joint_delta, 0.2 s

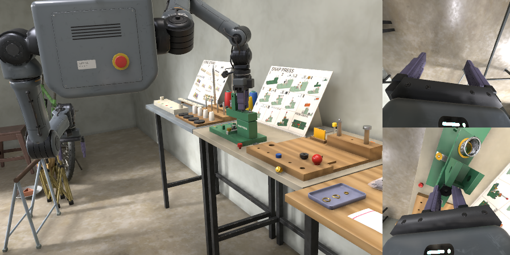R joints 118 7 116 123 51 9 -86, 264 -535 950, 0 0 -100, 75 -66 0, 29. L joints 6 0 -4 95 3 -101 2, 470 220 760, 0 0 -100, 0 100 0, 94. Torso joints 419. Base. Camera -1127 -71 1268, 95 -16 -26, -19 -98 -7

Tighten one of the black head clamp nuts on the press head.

R502500499503502505499471 L499500501501500500500500 B500500500
